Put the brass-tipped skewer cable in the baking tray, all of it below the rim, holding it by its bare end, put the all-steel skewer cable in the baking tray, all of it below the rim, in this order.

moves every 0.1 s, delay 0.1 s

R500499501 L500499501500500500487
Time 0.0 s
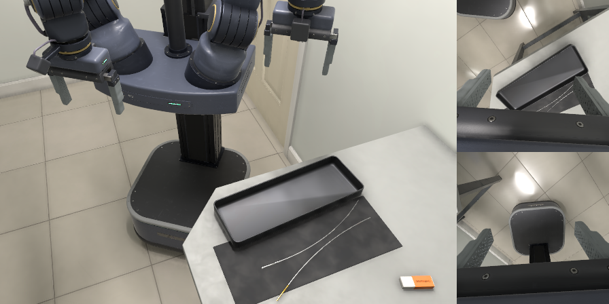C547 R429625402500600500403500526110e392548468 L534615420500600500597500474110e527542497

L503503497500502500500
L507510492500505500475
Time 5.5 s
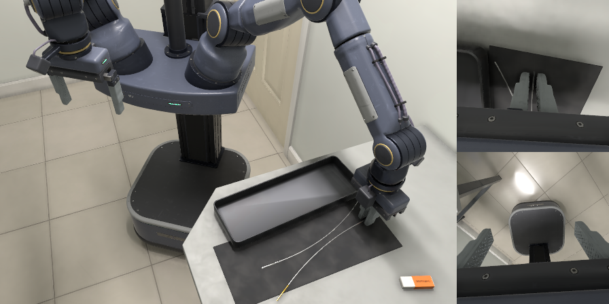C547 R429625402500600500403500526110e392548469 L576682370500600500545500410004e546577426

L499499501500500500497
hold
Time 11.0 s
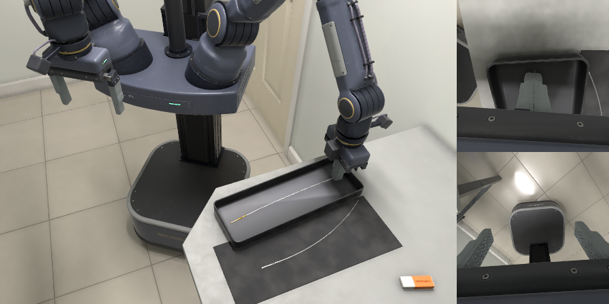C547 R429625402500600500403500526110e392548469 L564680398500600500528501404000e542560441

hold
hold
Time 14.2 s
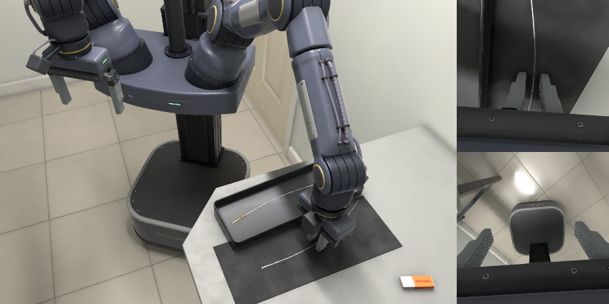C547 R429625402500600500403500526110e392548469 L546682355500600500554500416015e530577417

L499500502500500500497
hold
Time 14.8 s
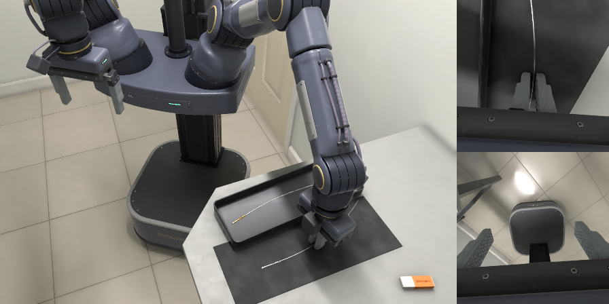C547 R429625402500600500403500526110e392548469 L546682355500600500554500416002e530577416

hold
hold
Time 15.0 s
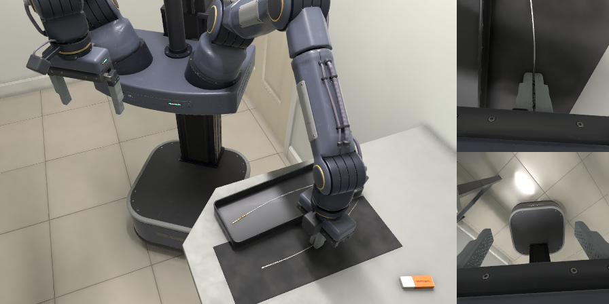C547 R429625402500600500403500526110e392548469 L546682355500600500554500416001e530577416

L499492502
L499482502500500500496
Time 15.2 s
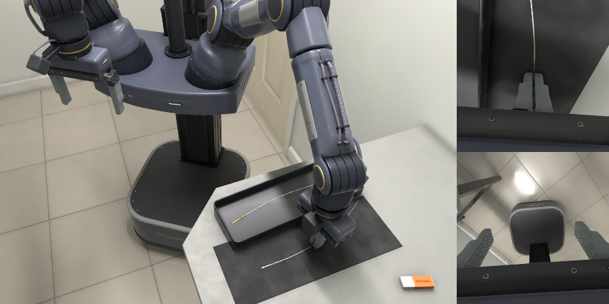C547 R429625402500600500403500526110e392548469 L546681355500600500554500416001e530576417

L498466503
L497455506
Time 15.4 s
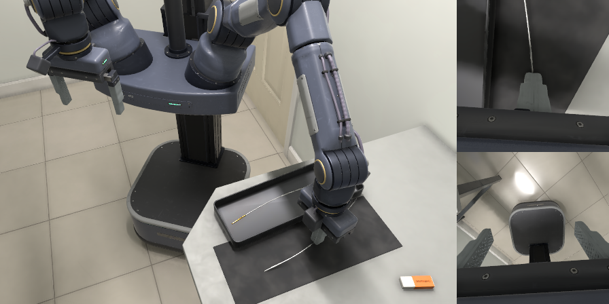C547 R429625402500600500403500526110e392548469 L545677355500600500554500416000e530575418

L493454512500502500500
L490460518500503500500
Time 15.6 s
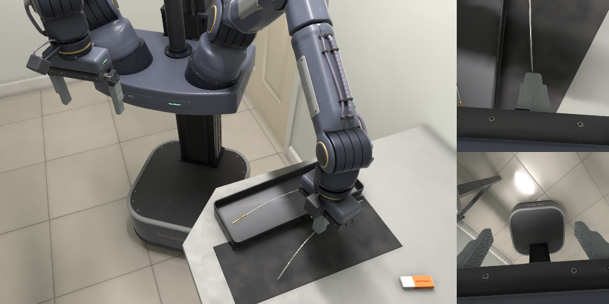C547 R429625402500600500403500526110e392548469 L545667357500600500553500415000e529570422

L490474518500503500500
L492485515500502500500
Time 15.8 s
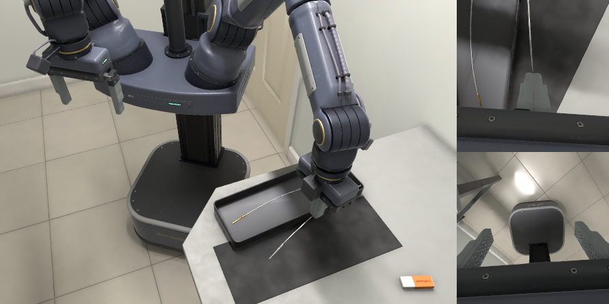C547 R429625402500600500403500526110e392548469 L542658361500600500551500414000e528561429

L494494509
hold
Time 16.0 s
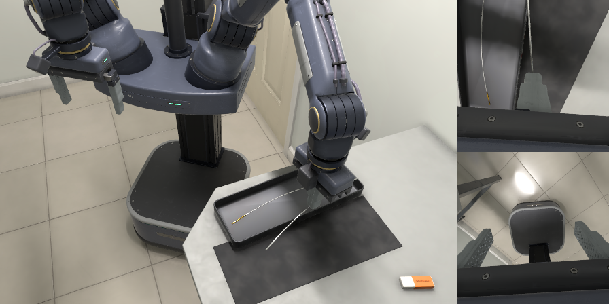C547 R429625402500600500403500526110e392548469 L541657363500600500550500413000e528560430

hold
hold
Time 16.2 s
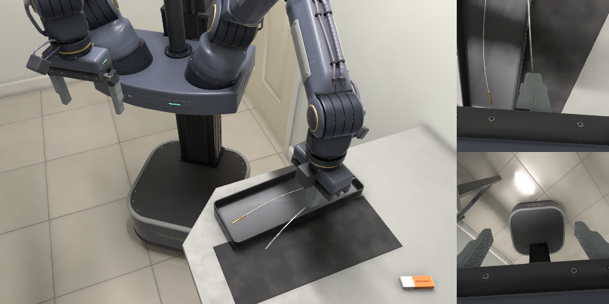C547 R429625402500600500403500526110e392548469 L541657363500600500550500413000e528560431

hold
hold
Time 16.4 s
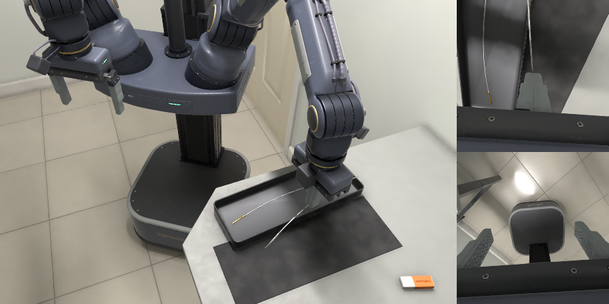C547 R429625402500600500403500526110e392548469 L541657363500600500550500413000e528560431

L496499509500502500500
L491501517500503500500e495491508
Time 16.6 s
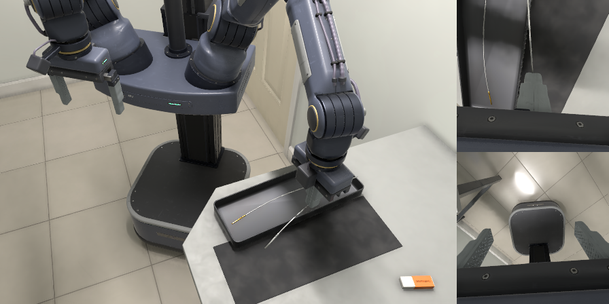C547 R429625402500600500403500526110e392548469 L540657365500600500549500413000e528559432

L484507527500504500500
L480516534500505500500
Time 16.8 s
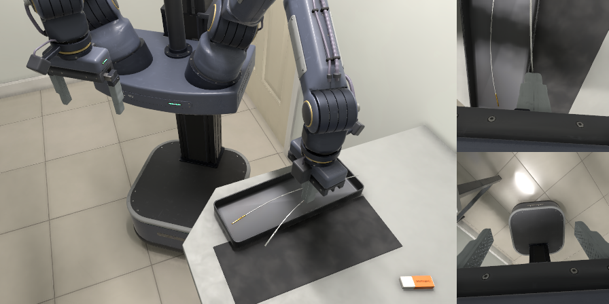C547 R429625402500600500403500526110e392548469 L537659370500600500547500412000e527556435

L484528529500505500500
L490538519500503500500
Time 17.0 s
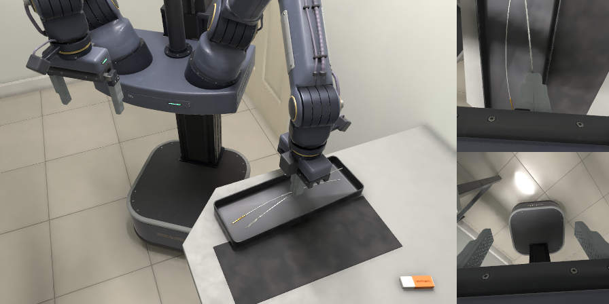C547 R429625402500600500403500526110e392548469 L533665377500600500543500410000e526555436

L495538510
L498530504500501500500
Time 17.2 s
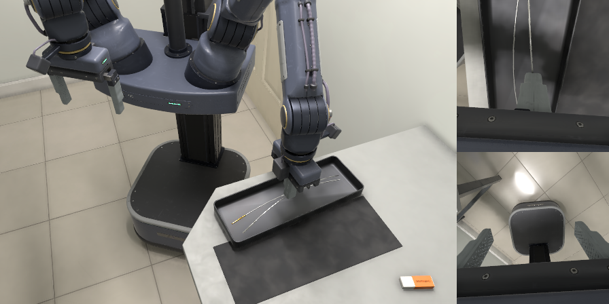C547 R429625402500600500403500526110e392548469 L532672379500600500542500409000e526556434

L499520502
L500512501500500500514
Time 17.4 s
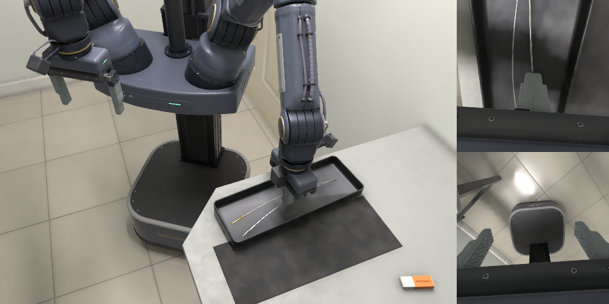C547 R429625402500600500403500526110e392548469 L532678379500600500542500409000e527559431

L499505501
L499501501
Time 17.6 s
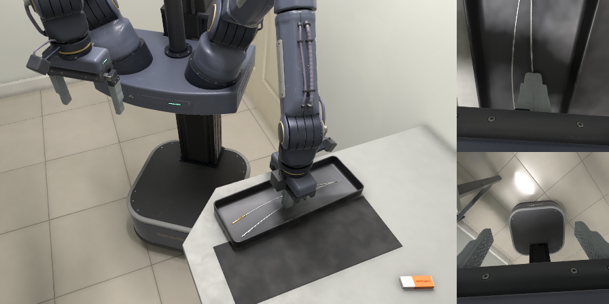C547 R429625402500600500403500526110e392548469 L532680379500600501542501409000e527561429

hold
hold
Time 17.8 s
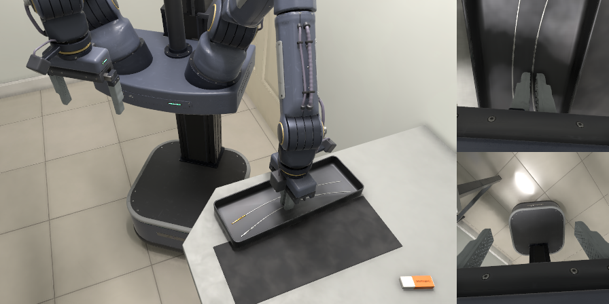C547 R429625402500600500403500526110e392548469 L532680379500600500542501409013e527561429

hold
hold
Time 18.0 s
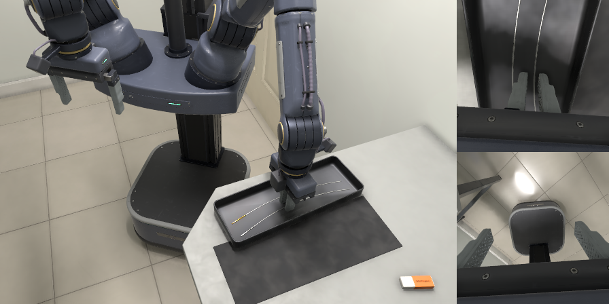C547 R429625402500600500403500526110e392548469 L532680379500600500542501409014e527561429

hold
hold
L499490501
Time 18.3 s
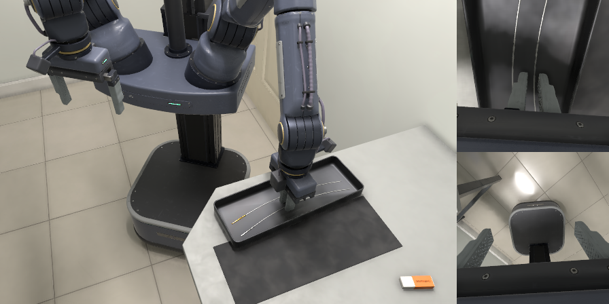C547 R429625402500600500403500526110e392548469 L532680379500600500542501409014e527561429

L499478501499500500522
L500464501
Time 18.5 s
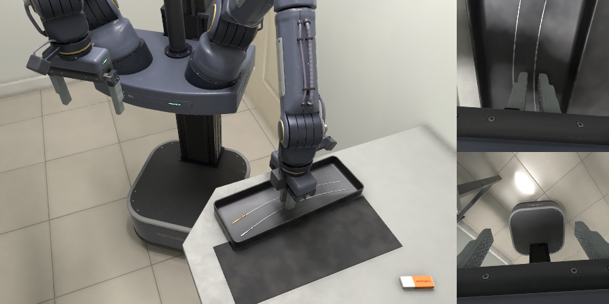C547 R429625402500600500403500526110e392548469 L532677379500600500542500409014e527560430

L500454501500500500540
L499450501501500500539
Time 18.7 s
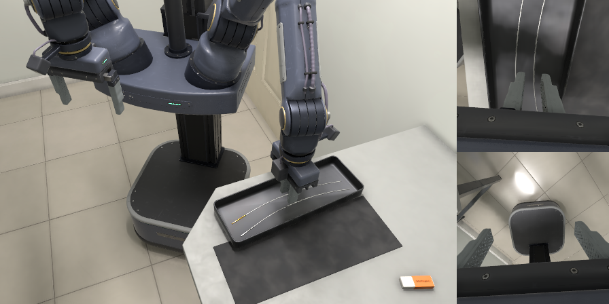C547 R429625402500600500403500526110e392548469 L532669379500600500542500409028e527557434

L499451501
L500462501500500500500
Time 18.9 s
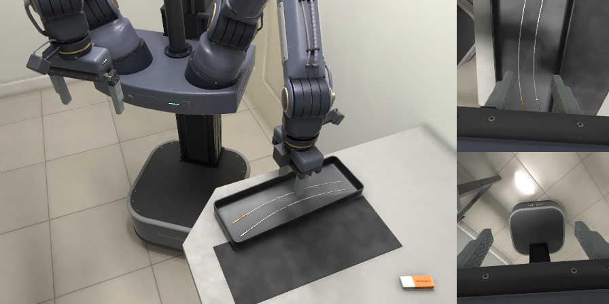C547 R429625402500600500403500526110e392548469 L532656379500600500542500409060e527551443

L500475501
L499488501
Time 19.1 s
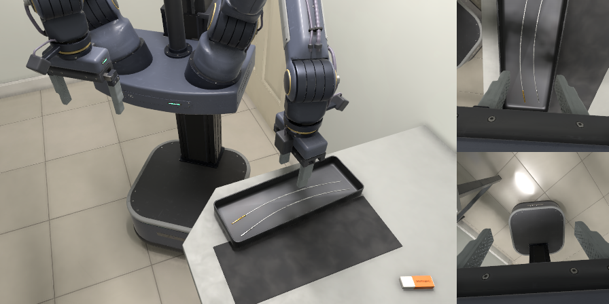C547 R429625402500600500403500526110e392548469 L532650379500600500542500409060e527549446

hold
hold
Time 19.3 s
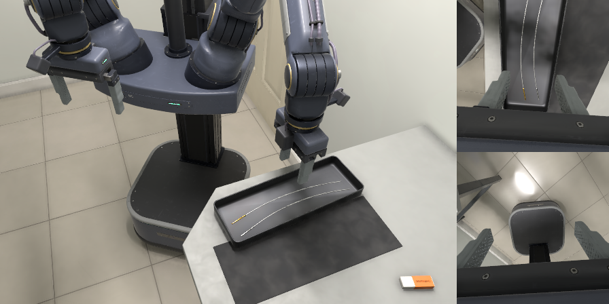C547 R429625402500600500403500526110e392548469 L532649379500600500542500409060e527549446

hold
hold
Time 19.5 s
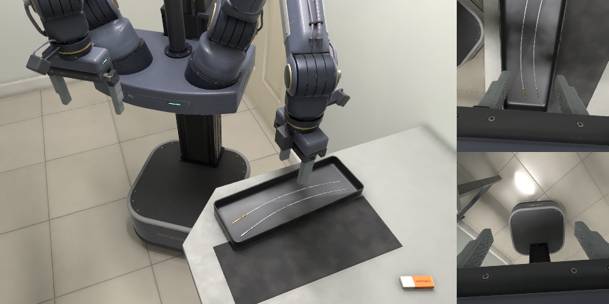C547 R429625402500600500403500526110e392548469 L532649379500600500542500409060e527549446

hold
hold
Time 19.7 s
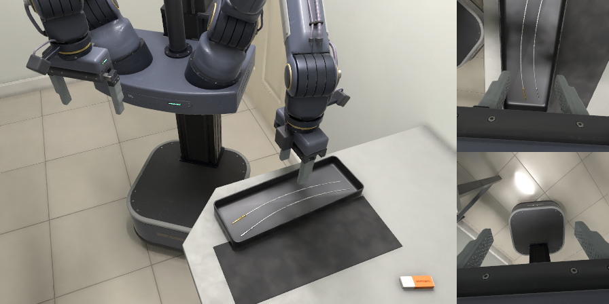C547 R429625402500600500403500526110e392548469 L532649379500600500542500409060e527549446

hold
hold
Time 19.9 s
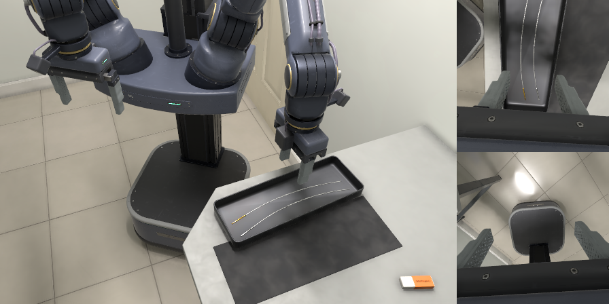C547 R429625402500600500403500526110e392548469 L532649379500600500542500409060e527549446

hold
hold
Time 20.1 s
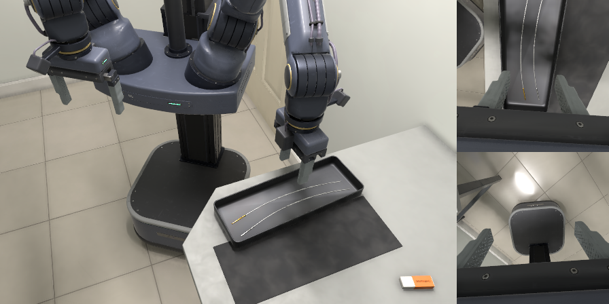C547 R429625402500600500403500526110e392548469 L532649379500600500542500409060e527549446

done
